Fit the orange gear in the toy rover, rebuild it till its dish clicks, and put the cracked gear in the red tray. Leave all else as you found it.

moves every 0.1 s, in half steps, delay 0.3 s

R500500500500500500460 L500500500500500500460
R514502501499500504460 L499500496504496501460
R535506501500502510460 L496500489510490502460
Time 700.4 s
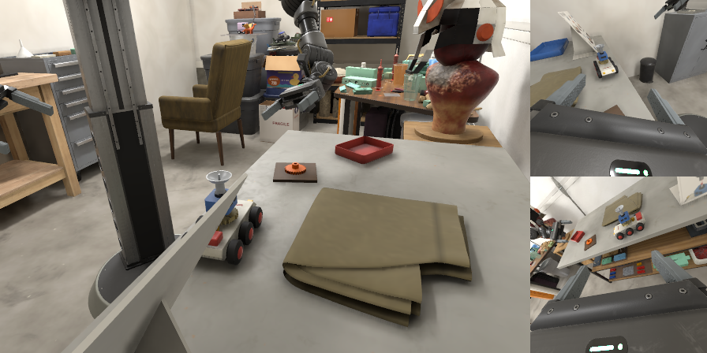C526 R389545395591541495481530407110e291521448 L506556455444523420427533560110e525488552

R563510502500504518465 L494500480518482501469
R585514504501508527500 L493500474524476503500
R599516505500508531500 L491500474528472503500
R603514504500508533500e605520453 L491500474530472504500
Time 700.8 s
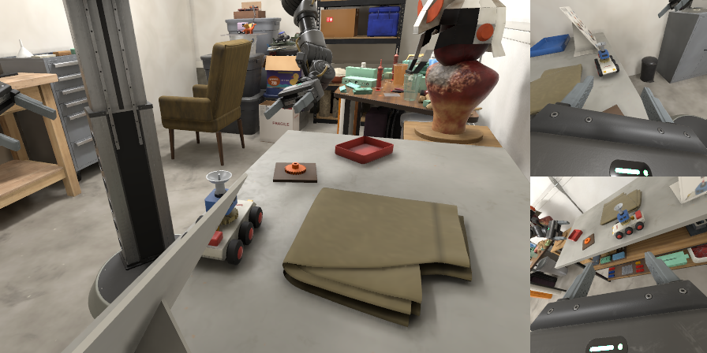C526 R393546395589545494479530407082e293522447 L505556454448526419424530558077e525487552

R603512504498508532500 L490500476530472502500
R601510505499508535500 L490500480530472502500
R600510507499508535500 L489500484530470504500
R600506507499508535500e631474432 L488500488530470504500
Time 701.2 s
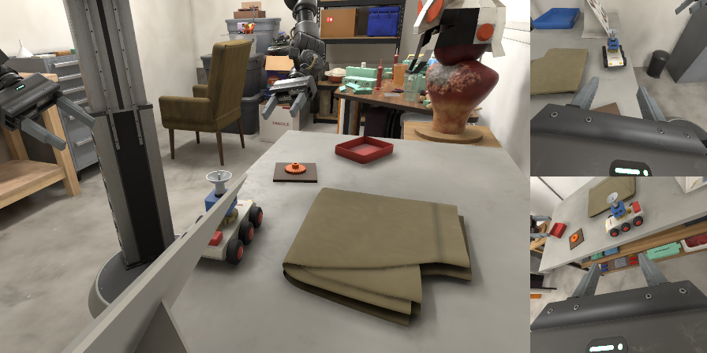C526 R413549396578561490469524408068e309526439 L503556448462541417414518548068e527484553

R600504509501510537500e632452418 L487500493530472504500
R598498509501510537500e638428407 L484498497530472502500
R594496510499508536500e645410414 L484498499530472502500
R592494510499508536500e656396431 L481498502530472504500
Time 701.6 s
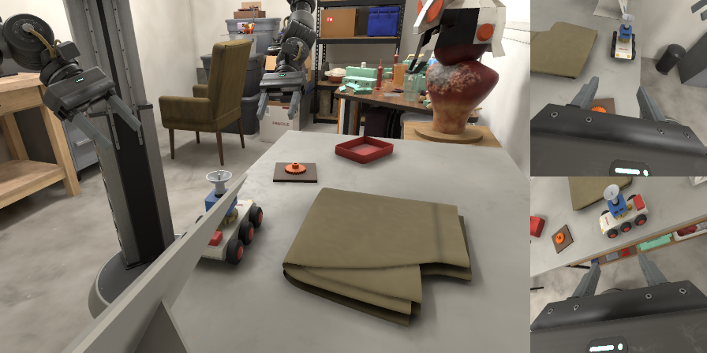C526 R433551398562578486460516410068e333525428 L501557445477557421406507532068e528482552

R578492509500508533500e639400454 L480494508530472504500
R560490508499506526500e613414475 L477494514530472504500
R534492505499504516500e569444489 L475490515530472502500
R514496503 L470488517530472502500
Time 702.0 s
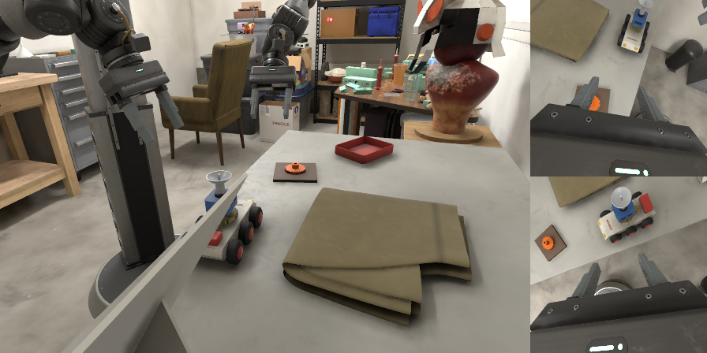C526 R451551399540590483452505413068e361509412 L498556445490571431401500514068e529481548

L468486518530472502500
L467486522530470504500
L467484524532470504500
L468484528532472504500
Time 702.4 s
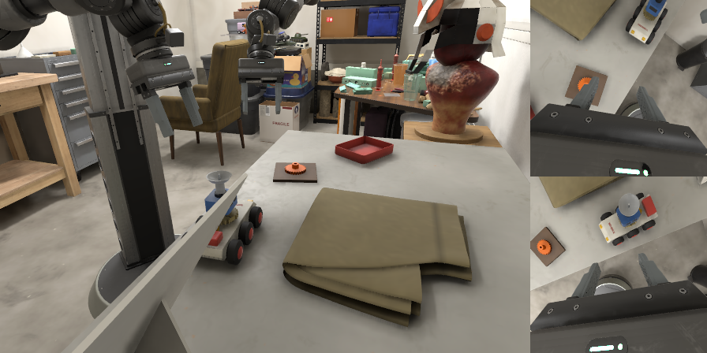C526 R458550400530593481449499414068e377496408 L493554449501584445400497495068e530479538

L471486525528476501500e482466395
L476488520524480501500e485458408
L483492513516486501500e488464435
hold
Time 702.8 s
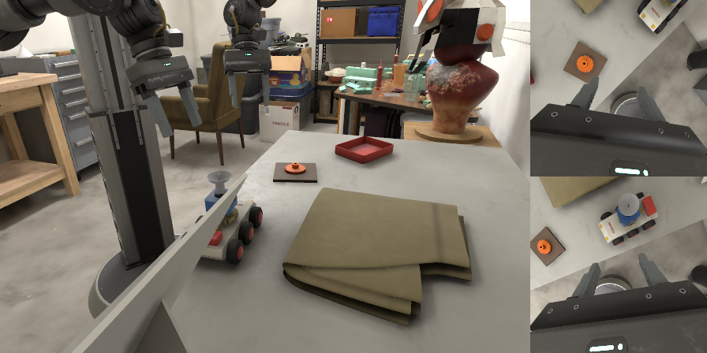C526 R458550400531593482449500414068e377497409 L486551454507593463403497475068e528475521

L497500506504498501500
hold
hold
B502500500
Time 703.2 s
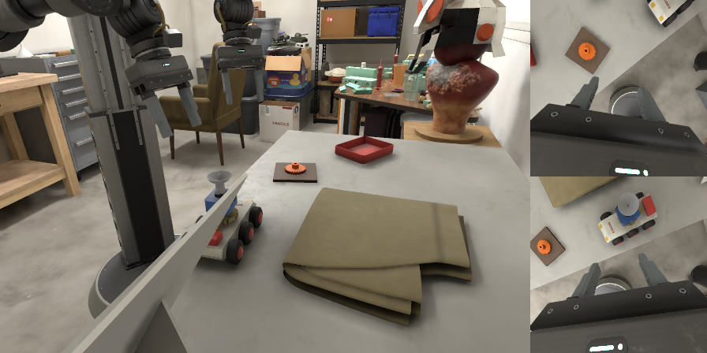C526 R458550400531593482449500414068e377497409 L484550455510595471405500467068e526469509

B510500500
B525500500
B539500500
B547500500
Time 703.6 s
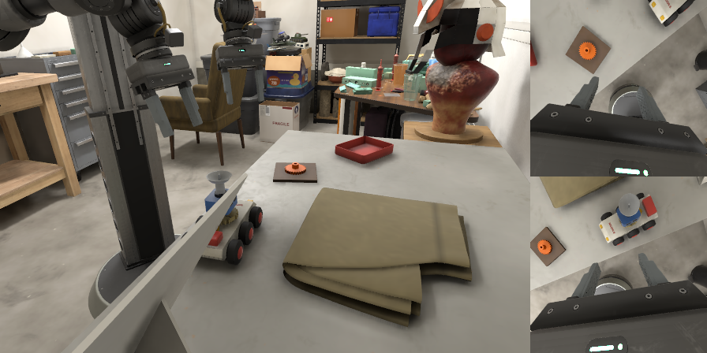C526 R458549400531593481449500414068e377497408 L484549455510595472405500467068e526469508

B545500500
B537500500
B523500500
hold
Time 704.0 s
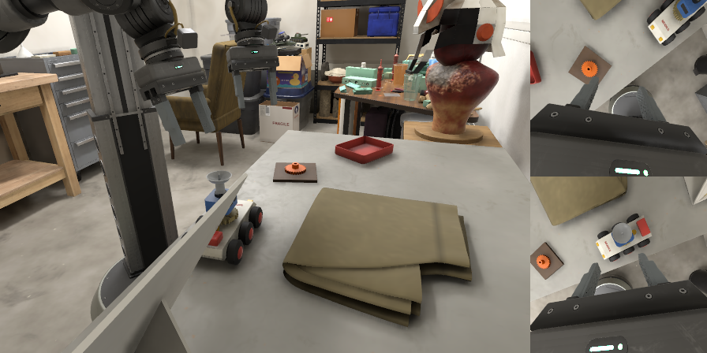C526 R468550385531593482449500414068e385497396 L494550441509596472405500467068e534469496

hold
L491494515
hold
hold
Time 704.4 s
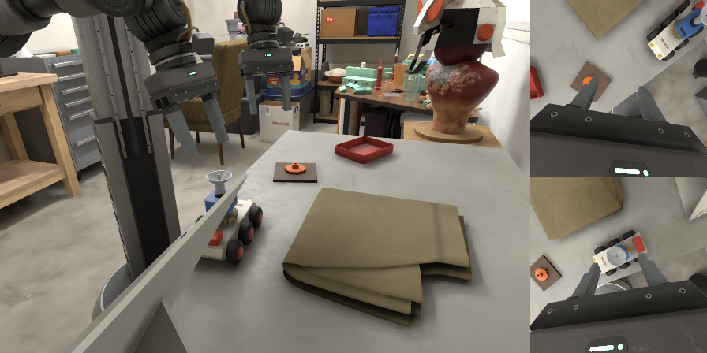C526 R473551377530594482449500414068e391497387 L499550433509596472405499467068e540469487

hold
hold
hold
hold
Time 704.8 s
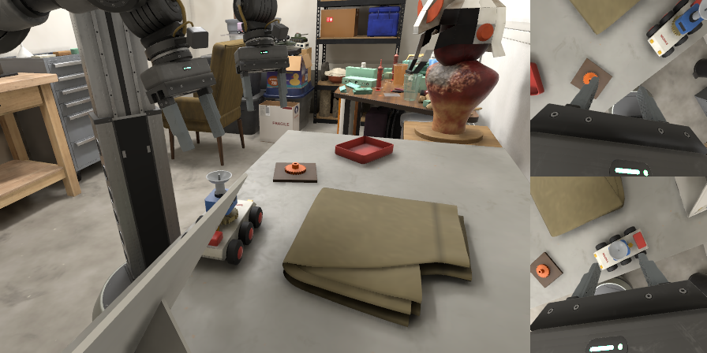C526 R472549379531593481449500414068e391497387 L498550435510595472405500467068e540469487

hold
hold
R507520497e497498495
R511536498e497496493
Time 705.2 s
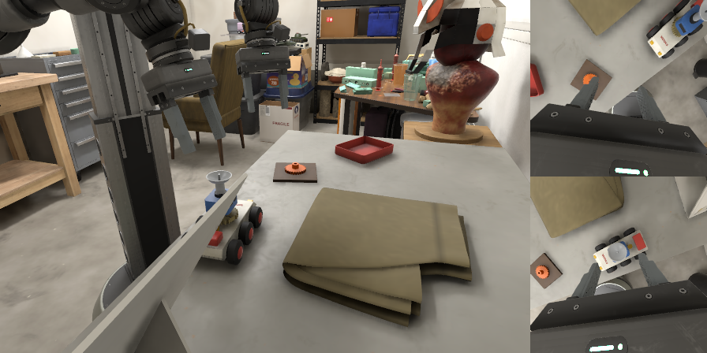C526 R472549379531593481449500414068e391497387 L498549435509595472405500467068e540469487

R510546500
R512548500500500500500
R513550496
R516546493
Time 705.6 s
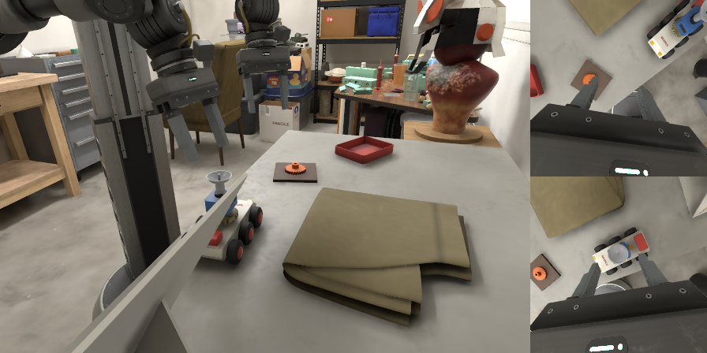C526 R473554379530593482449500414068e391496387 L498550434509596472405500467068e540469487

R512536492
R509524496
hold
hold
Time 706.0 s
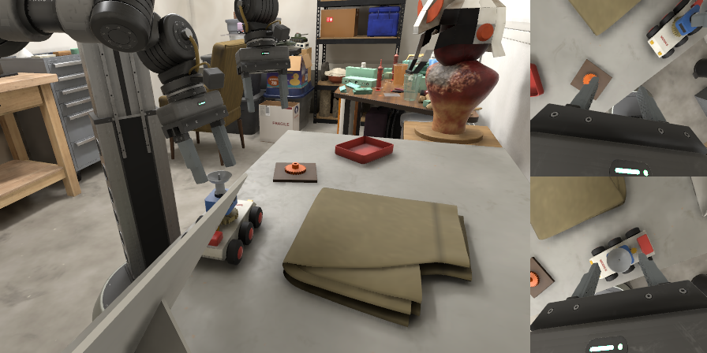C526 R476563378530594482449500414068e392498388 L498550434509595472405500467068e540469487

hold
hold
R500502500
R500502500500500500460
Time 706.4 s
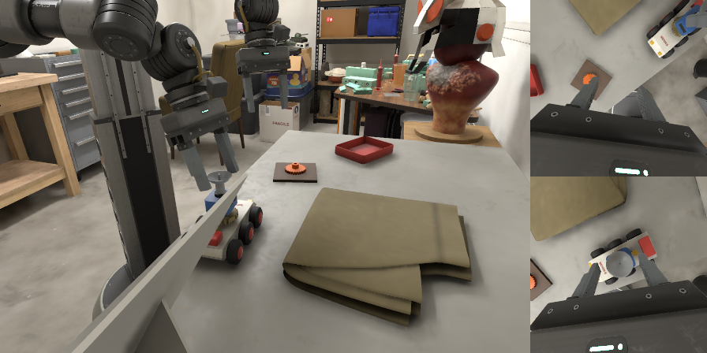C526 R477565377530594482449500414068e392498389 L498550434509595472405500467068e540469487

R500500500500500500460
R500498500500500500460
R500498498500500500460
R502500500502500500460
R502500500500500500490
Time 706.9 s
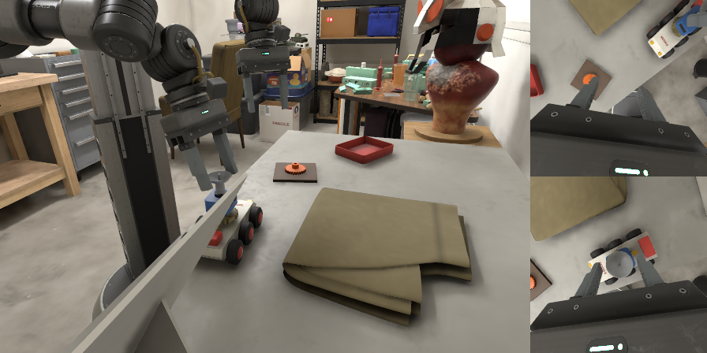C526 R477566377530594482449500414054e392498389 L498550434509596472405500467068e540469487

R502500502500500500490
R502500500500500498490
hold
hold
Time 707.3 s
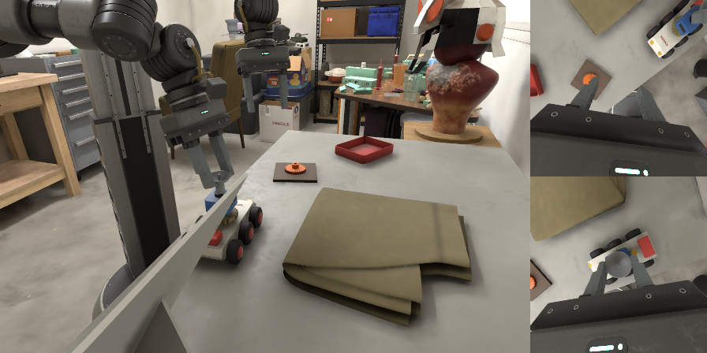C526 R476566377530594482449500414042e392498389 L498550434509595472405500467068e540469487

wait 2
R502496502
R502492502
R502486502
R502482500
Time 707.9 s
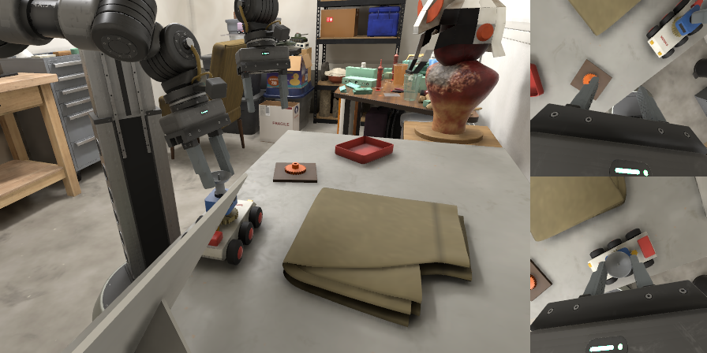C526 R476566377530594482449500414042e392498389 L498550434509595472405500467068e540469487

hold
R500494500500500500500
hold
hold
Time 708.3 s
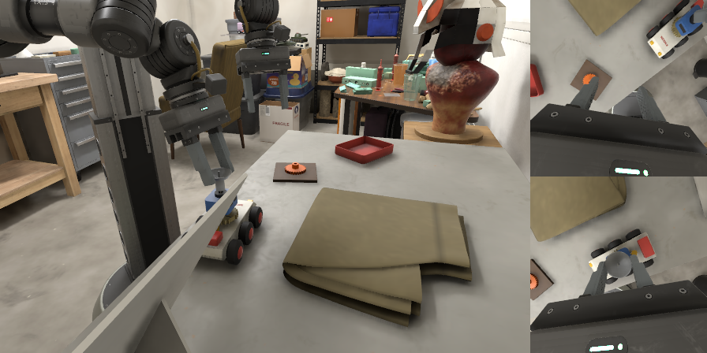C526 R477564377531594482449500414042e392498388 L498550434509596472405500467068e540469487

hold
R500478500
R497458495 L497500495500502500500
R479454473500502500500 L488506469500510500500e492496478
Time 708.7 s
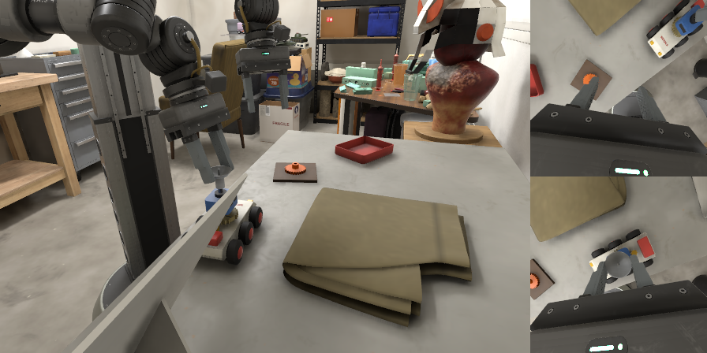C526 R477563377530594482449500414042e392497388 L498550434509596472405500467068e540469487

R457466449500504502500 L475514438498520500500e481502462
R440486429500506500500 L467520410496530499500e469510449
R433500418502508500500 L457524396496534499500
R429510415502508500500 L456526390496536499500
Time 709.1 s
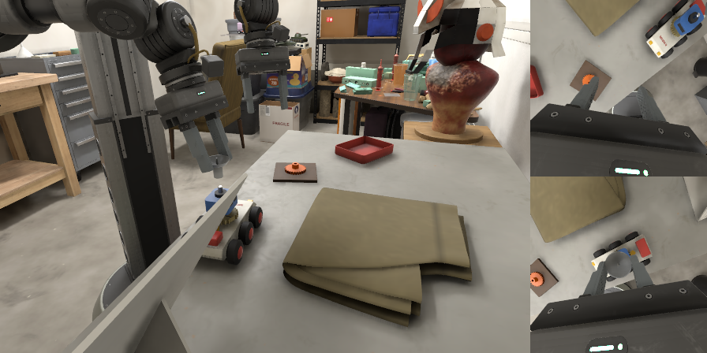C526 R476557376531593482449500414042e391495386 L497550433509595472405499470068e540469486

R431510415500508500500 L456526390496538501500
R433510418498508500500 L456524390496538501500
R434510420500508500500e447498479 L456522392494538499500
R439508427500508500500 L459522396494536499500
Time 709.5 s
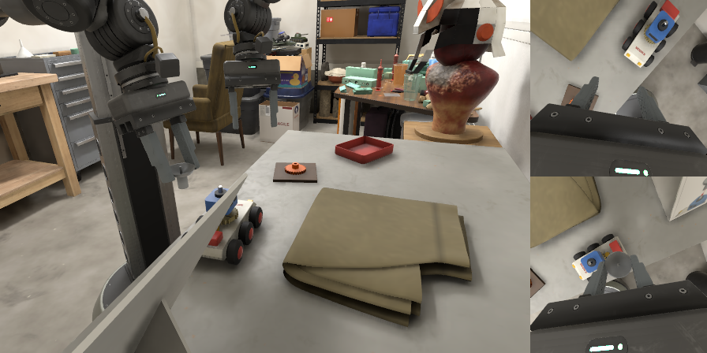C526 R463556360530594481445500417042e381494379 L490555413503595469400500491068e532472474

R449508439500506500500 L463520405496532499500
R467506459 L474514434496522501500
R483502480 L485506462496512501500
R493500493 L497504485498506500500
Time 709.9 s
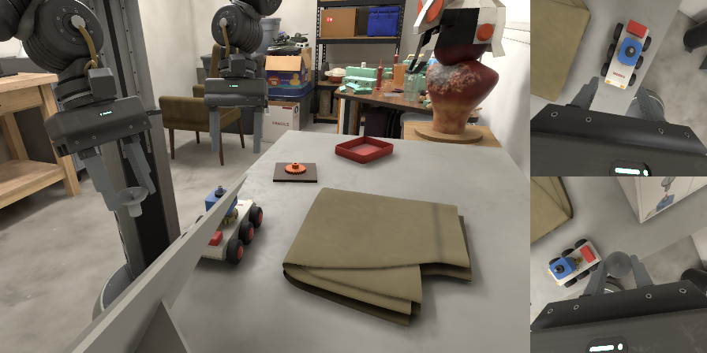C526 R450558345529594479440501420042e370493375 L481560392494594467401500517068e521474461

R496498497 L500500492
R496500497500502500500 L499500496
hold
hold
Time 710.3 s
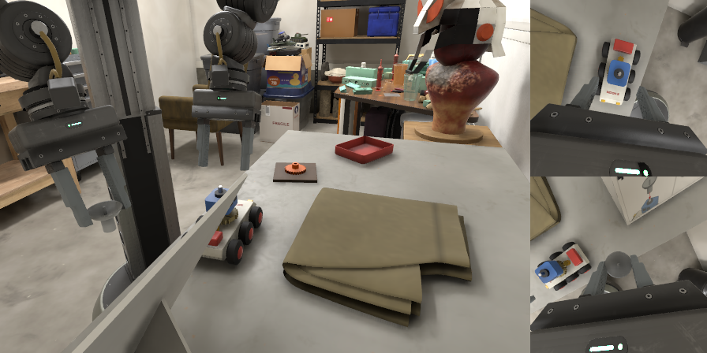C526 R445559339528594479439500420042e367492373 L478562383490594466404500527068e514474455

hold
hold
hold
L499522494
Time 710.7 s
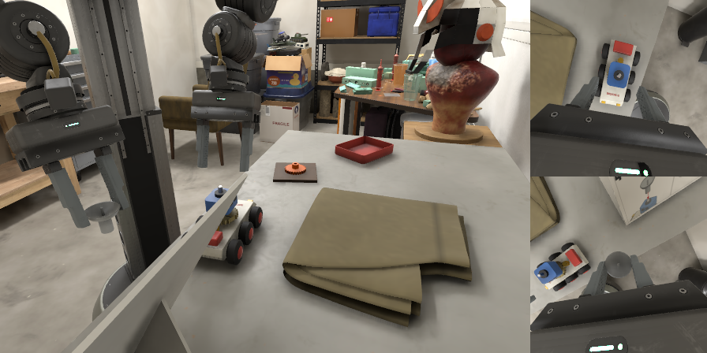C526 R445559338528594479439500421042e366492373 L477562382490594466404500528068e514474455

L496544487
L494560480
L494558478
L495548483
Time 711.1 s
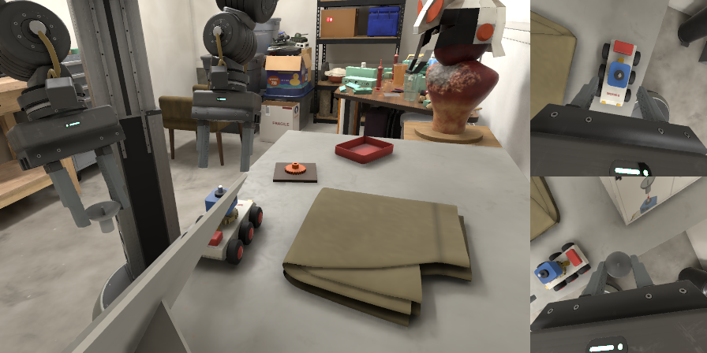C526 R445559339528594479439500421042e367492373 L478563382490594466404500528068e513475454

L496534489498502500500
hold
L500506498
L500500500
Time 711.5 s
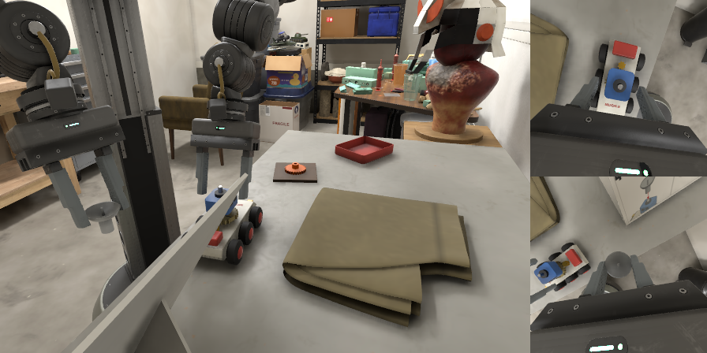C526 R445559338528594479439500421042e367492373 L477574378490594467404500528068e505481452

hold
hold
L500500500500500500460
L500500500500500500460
L498500500500500500460
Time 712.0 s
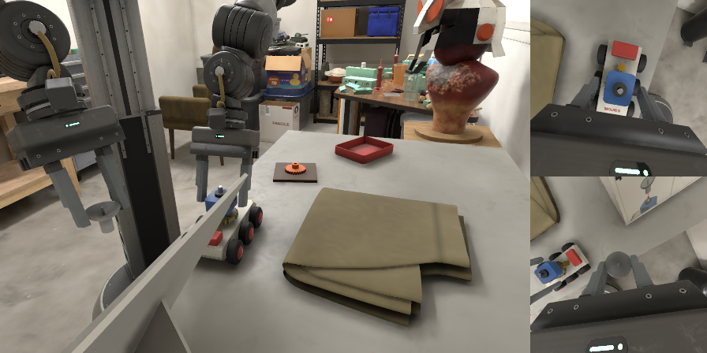C526 R445559339528594479439500421042e367492373 L476577377490593466404500529068e504482451

L498500500500500500460
L500500500500500500460
L500500500500500500490
L500500500500500500490
L500500500500498500490
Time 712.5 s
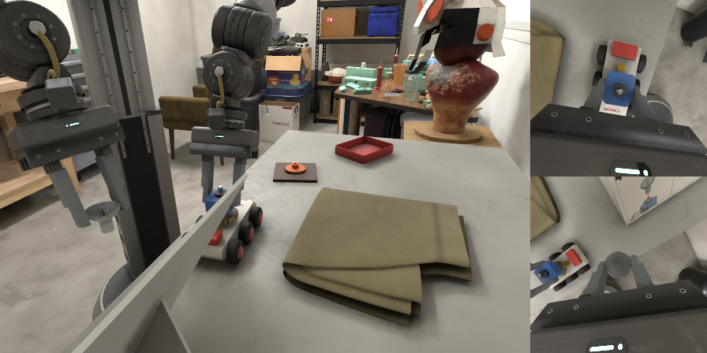C526 R445559339528594479439500421042e367492373 L476577377490593466404500529044e503482451

hold
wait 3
L500476500
L500452500
L500430500
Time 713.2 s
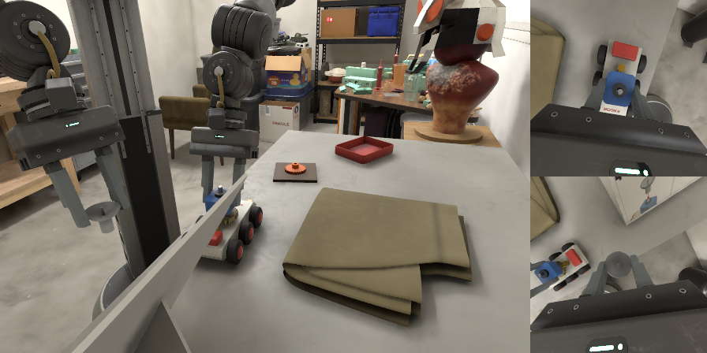C526 R445559339528594479439500421042e367492373 L476577377490593466404500528043e503482451

L501426504
L509428518500498500500
L519442536502494500500
L535476562502490502500
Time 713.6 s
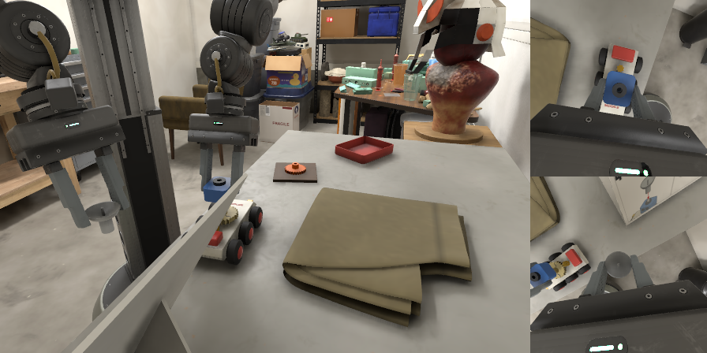C526 R445559339528594479439500421042e367492373 L476569377491593466404500528043e507478451

L545508582500486502500
L551528595500484500500
L550532599500484500500
L549536595500484500500
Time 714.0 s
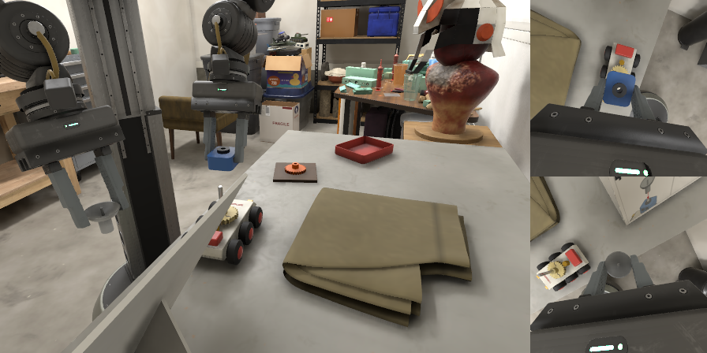C526 R445559338528594479439500421042e367492373 L479558383492594466403500524043e517472456

L544546588500484500500e542520576
L538562575502486500500
R500500500 L531576561500490500500
L523590541500494500500
